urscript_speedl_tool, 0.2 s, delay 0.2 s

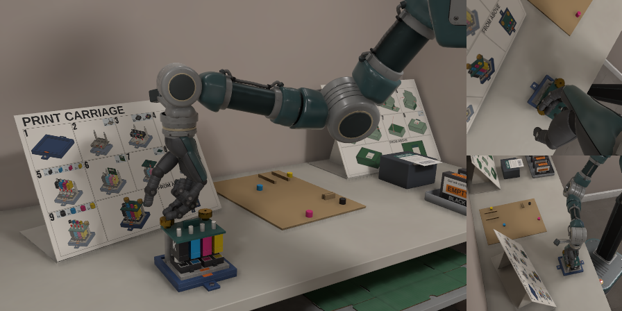R -128 318 820, -53 80 -29, 70 60 39, 32, tips 15 24 124, 24 71 125, 7 70 126, -10 40 66, -21 39 59. Base. Camera 445, 0 26 97, 100 -1 0

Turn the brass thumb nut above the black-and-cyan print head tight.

speedl(in_tool([0.002, -0.007, -0.011, -0.02, 0.02, -0.01]), a=5)
rq_move(155)
set_thumb([0.000, 0.000, 0.000])
set_index([0.000, 0.000, 0.000])
set_middle([0.000, 0.000, 0.000])
set_ring([0.000, 0.000, 0.000])
set_little([0.000, 0.000, 0.000])
set_base([0.000, 0.000, 0.00])
